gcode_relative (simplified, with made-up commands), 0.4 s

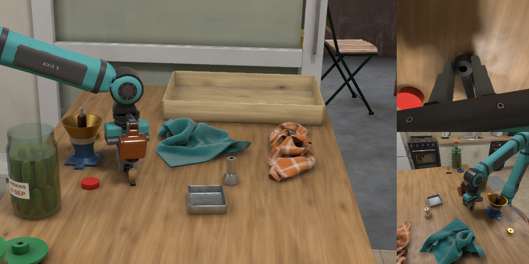R 438 193 24, 0 0 -100, 86 52 0, 24. Camera 1017 -1317 767, -23 90 -37, 97 25 1

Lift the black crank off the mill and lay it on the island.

G91 G1 X0.1 Y-0.1 Z-3.0 A0.0 B0.0 C0.0 S0.1
